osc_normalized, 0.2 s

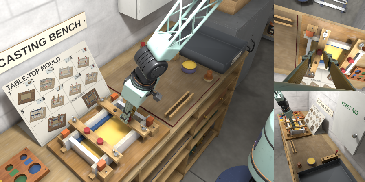R 595 443 138, 29 3 -96, -12 99 0, 36. Camera 85 977 996, 47 -54 -70, -76 -65 0

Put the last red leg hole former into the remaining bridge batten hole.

[-0.006, -0.034, 0.071, 0.003, 0.006, 0.001, 0.59]
